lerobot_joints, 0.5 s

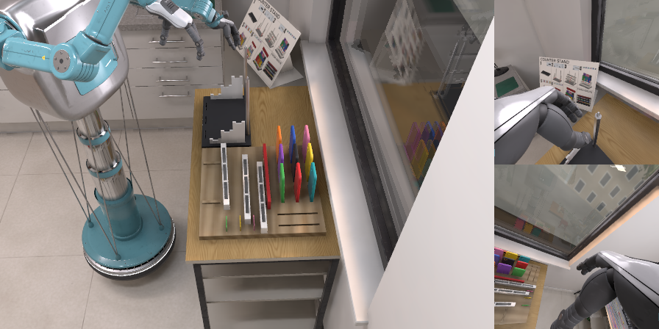R joints 93 4 -39 73 37 -115 40, 538 -73 751, 0 0 -100, 100 0 0, 96, tips 15 -12 123, 21 106 124, 4 106 125. L joints -19 44 17 110 15 -79 115, 355 547 331, 51 -11 -86, 14 -97 21, 31, tips 15 -24 125, 21 -70 126, 4 -70 125. Torso joints 605. Base. Camera 1171 -928 1466, -31 59 -75, 89 46 0
{"right_j1.pos": 92.6, "right_j2.pos": 3.7, "right_j3.pos": -38.6, "right_j4.pos": 73.0, "right_j5.pos": 36.8, "right_j6.pos": -115.1, "right_j7.pos": 39.7, "right_grip.pos": 100, "right_thumb_x.pos": 15.0, "right_thumb_y.pos": -12.0, "right_thumb_z.pos": 123.1, "right_index_x.pos": 21.2, "right_index_y.pos": 105.6, "right_index_z.pos": 124.3, "right_middle_x.pos": 4.0, "right_middle_y.pos": 106.3, "right_middle_z.pos": 125.3, "left_j1.pos": -18.6, "left_j2.pos": 44.3, "left_j3.pos": 16.6, "left_j4.pos": 110.3, "left_j5.pos": 15.5, "left_j6.pos": -78.9, "left_j7.pos": 115.2, "left_grip.pos": 33, "left_thumb_x.pos": 15.0, "left_thumb_y.pos": -23.7, "left_thumb_z.pos": 124.7, "left_index_x.pos": 21.1, "left_index_y.pos": -70.1, "left_index_z.pos": 125.6, "left_middle_x.pos": 4.5, "left_middle_y.pos": -70.1, "left_middle_z.pos": 125.5, "t1.pos": 604.5, "forward.pos": 0.0, "left.pos": 0.0, "turn_left.pos": 0.0}

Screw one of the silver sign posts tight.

{"right_j1.pos": 92.6, "right_j2.pos": 3.7, "right_j3.pos": -38.6, "right_j4.pos": 73.0, "right_j5.pos": 36.8, "right_j6.pos": -115.1, "right_j7.pos": 39.7, "right_grip.pos": 100, "right_thumb_x.pos": 15.0, "right_thumb_y.pos": -12.0, "right_thumb_z.pos": 123.1, "right_index_x.pos": 21.2, "right_index_y.pos": 105.6, "right_index_z.pos": 124.3, "right_middle_x.pos": 4.0, "right_middle_y.pos": 106.3, "right_middle_z.pos": 125.3, "left_j1.pos": 7.1, "left_j2.pos": 52.2, "left_j3.pos": 4.3, "left_j4.pos": 89.3, "left_j5.pos": 34.5, "left_j6.pos": -94.9, "left_j7.pos": 100.3, "left_grip.pos": 33, "left_thumb_x.pos": 14.8, "left_thumb_y.pos": -23.7, "left_thumb_z.pos": 125.0, "left_index_x.pos": 21.1, "left_index_y.pos": -70.7, "left_index_z.pos": 125.6, "left_middle_x.pos": 4.5, "left_middle_y.pos": -70.1, "left_middle_z.pos": 125.4, "t1.pos": 604.5, "forward.pos": 0.1, "left.pos": -0.1, "turn_left.pos": 0.0}
